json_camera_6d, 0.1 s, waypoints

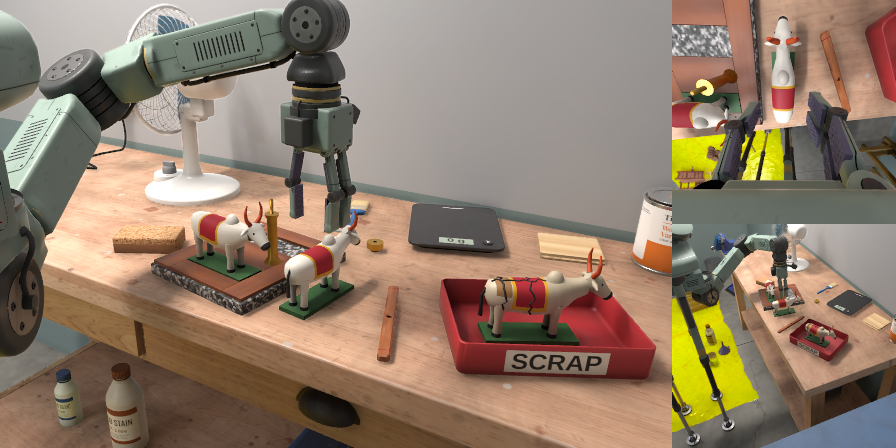R -27 -18 804, -1 93 36, 80 23 -56, 60. Base. Camera 417, 2 -93 -36
{"arm": {"position": [-0.027, -0.018, 0.804], "rotation": [0.606, -0.280, 0.744, 0.795, 0.227, -0.562], "gripper": 0.060}, "base": [0.000, 0.000, 0.000]}

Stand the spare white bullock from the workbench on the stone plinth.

{"arm": {"position": [-0.030, 0.004, 0.809], "rotation": [0.615, -0.280, 0.737, 0.788, 0.230, -0.571], "gripper": 0.060}, "base": [0.000, 0.000, 0.000]}
